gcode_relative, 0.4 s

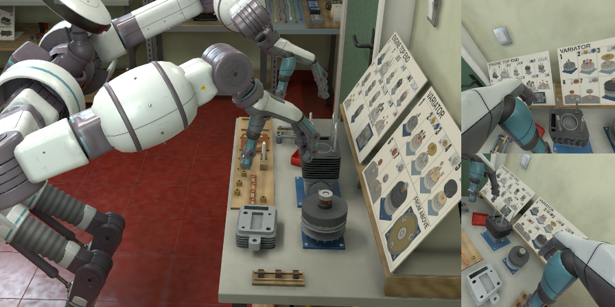R 719 -445 286, 0 0 -100, 94 34 0, 111, tips 21 -8 153, 30 124 155, 6 124 155. L 795 -66 259, 12 -24 -96, -90 -43 0, 119, tips 21 13 152, 30 -126 155, 6 -127 155. Base. Camera 686 -1513 896, -5 87 -49, 100 5 -1

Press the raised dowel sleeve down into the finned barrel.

T2 G91 G1 X14.1 Y-17.4 Z0.9 A3.7 B1.0 C-6.0 S111.0
T2 M100 (thumb) 0.2 -8.3 1.9
T2 M100 (index) -0.2 4.0 1.0
T2 M100 (middle) -0.1 0.8 -0.2
